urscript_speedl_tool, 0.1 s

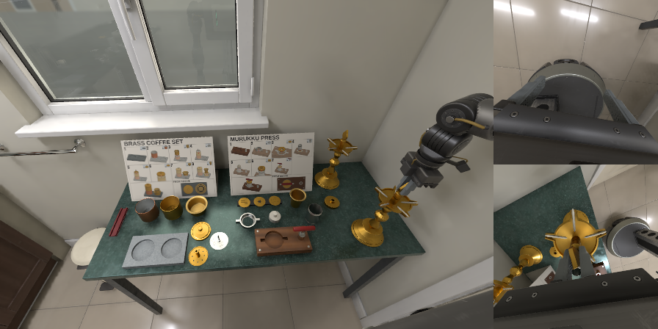R 525 524 429, 1 100 0, -9 0 -100, 15. L -296 1100 -184, 0 99 11, 0 -11 99, 110. Base. Camera 1623, 0 69 72, 100 0 0

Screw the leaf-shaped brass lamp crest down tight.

speedl(in_tool([0.004, -0.001, 0.000, -0.01, 0.00, 2.06]), a=5) # right
rq_move(222) # right
speedl(in_tool([0.000, 0.000, 0.000, 0.00, 0.00, 0.00]), a=5) # left
rq_move(0) # left
set_base([0.000, 0.000, 0.00])
